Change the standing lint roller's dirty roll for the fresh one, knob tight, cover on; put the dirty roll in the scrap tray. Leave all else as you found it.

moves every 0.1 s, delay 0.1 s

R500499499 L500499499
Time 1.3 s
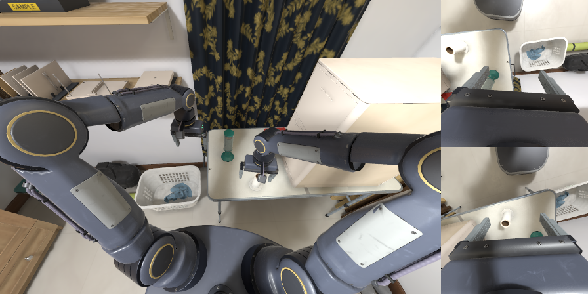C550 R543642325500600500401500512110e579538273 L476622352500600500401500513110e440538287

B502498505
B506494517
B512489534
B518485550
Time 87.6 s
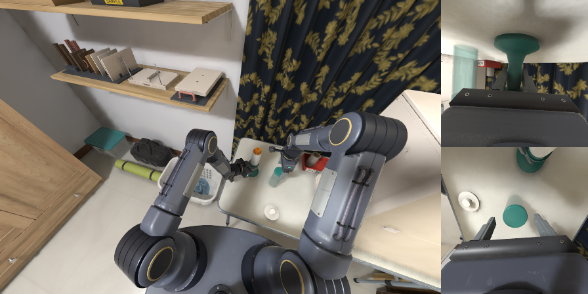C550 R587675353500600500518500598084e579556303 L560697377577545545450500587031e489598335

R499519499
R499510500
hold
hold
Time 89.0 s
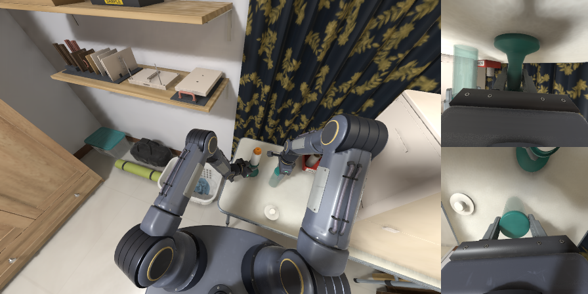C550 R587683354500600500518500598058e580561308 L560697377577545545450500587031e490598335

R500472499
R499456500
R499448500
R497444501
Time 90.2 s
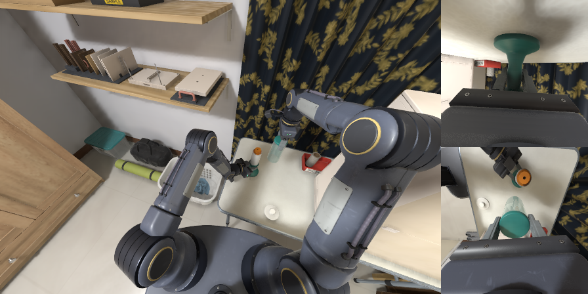C550 R573628364500600500518500598058e572544289 L560697377577545545450500587031e490598336

R469463520
R469481520
R470502519
R481519512
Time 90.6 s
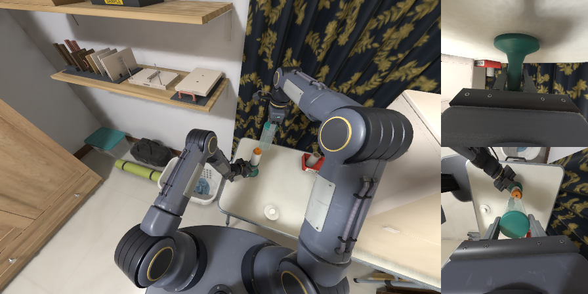C550 R560617373500600500518500598058e565546294 L560697377577545545450500587031e490598336

R493524504
R499518499
R500507499
hold
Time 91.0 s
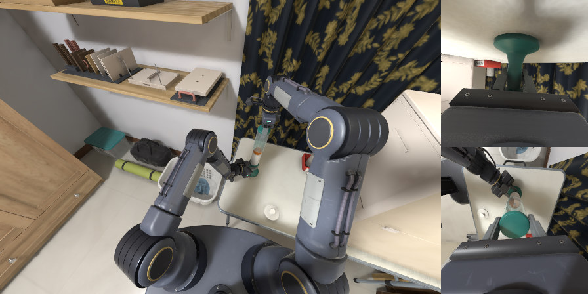C550 R556624375500600500518500598058e562549298 L560697377577545545450500587031e490598335

hold
R501507500
R502516501
R502522500
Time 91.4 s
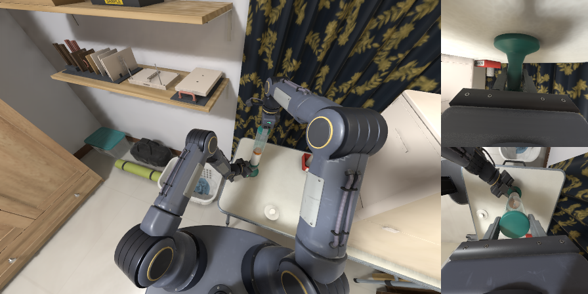C550 R557627375500600500518500598058e562549299 L560697377577545545450500587031e490598335

R501525499
R500532499e503508510
R499538499
R500541499
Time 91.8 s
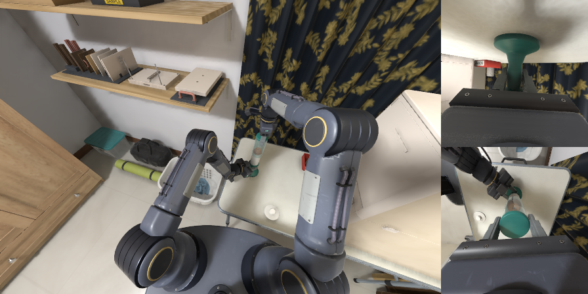C550 R557639375500600500518500598058e563552302 L560697377577545545450500587031e490598335

R500539499
R500530499
R500520499
R499513499
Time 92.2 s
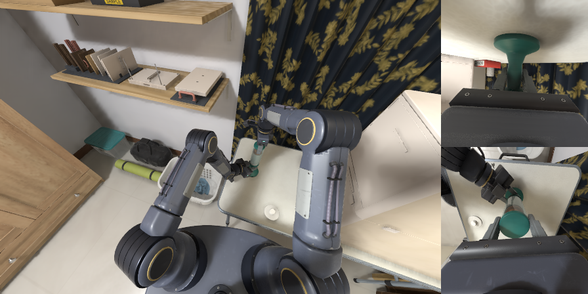C550 R557654375500600500518500598058e563556307 L560697376577545545450500587031e490598335

R499510499
R500508499
R500507499
R500504500
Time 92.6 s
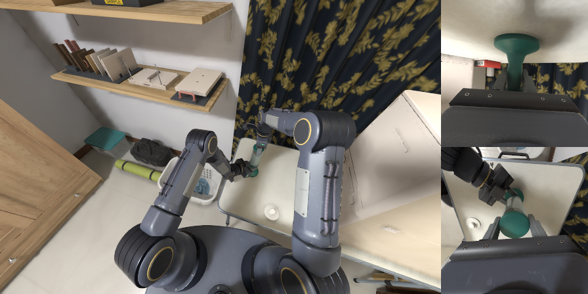C550 R557659375500600500518500598058e562558308 L560697376577545545450500587031e490598335

hold
hold
R501502499500500500532 L500501499499500500535
hold
hold
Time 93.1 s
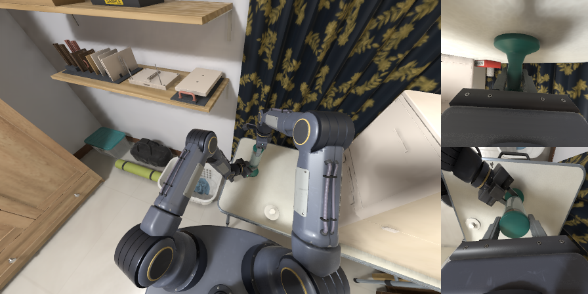C550 R557659375500600500518500598058e562559309 L560697377577545545450500587031e490598336

R500502499
L500500500500500500500
hold
hold
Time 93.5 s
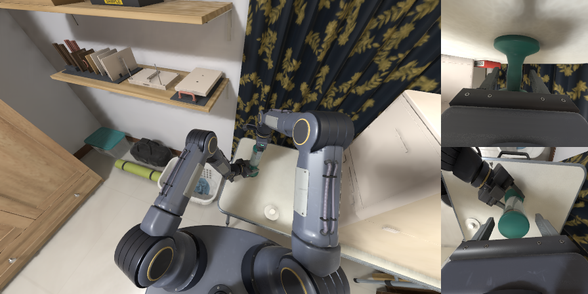C550 R557660375500600500518500598090e562559309 L560698376577545544450500587066e490598335

hold
R500493499 L496496497e501497499
R500481499 L489492492
R502469494 L479487487
R504462485 L470483484
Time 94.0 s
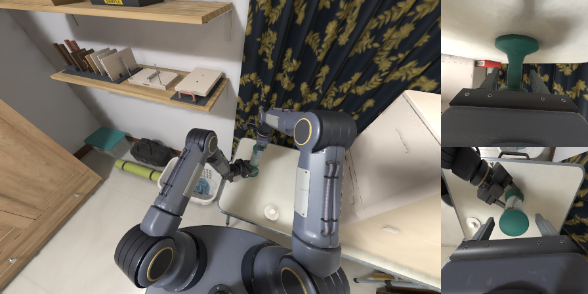C550 R557656375500600500518500598090e562558307 L558696375577545544450500587066e489596335

R509465473 L466481481
R514474460 L464480478
R517482452 L463482477
R518485451 L463484478
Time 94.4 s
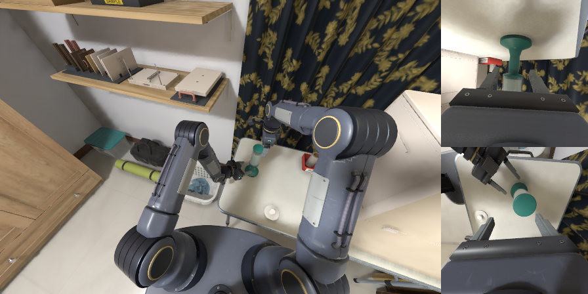C550 R561643365500600500518500598090e566547295 L544689367577546545450500587066e482586334

R516488457 L467487481e482485498
R512491466 L474489485e487489497
R508494477 L483493490
R503497490
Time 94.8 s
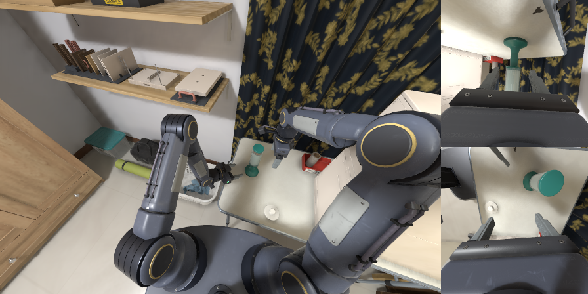C550 R568638347500600500518500598090e572539280 L531683360577545544450500587066e474579334

hold
hold
L500499499
hold
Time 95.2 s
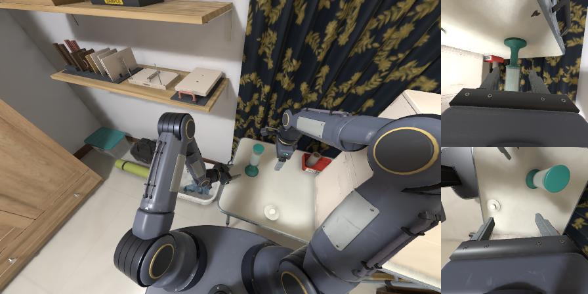C550 R568637345500600500518500598090e573538278 L529683359577545544450500587066e473578333

hold
hold
hold
hold
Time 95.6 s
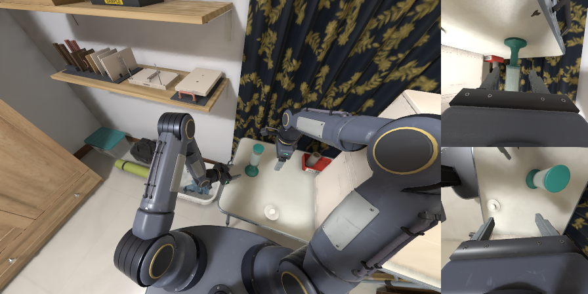C550 R568637345500600500518500598090e573538278 L529682359577545544450500587066e473578333

hold
hold
hold
hold
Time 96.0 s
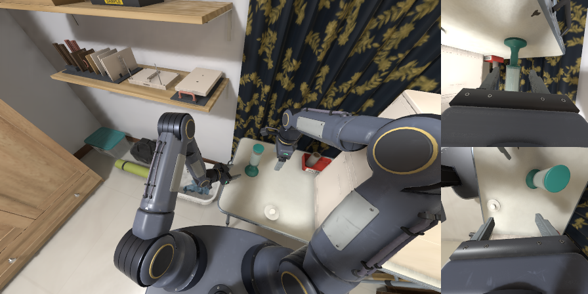C550 R568637345500600500518500598090e573538278 L529682359577545544450500587066e473578333

done
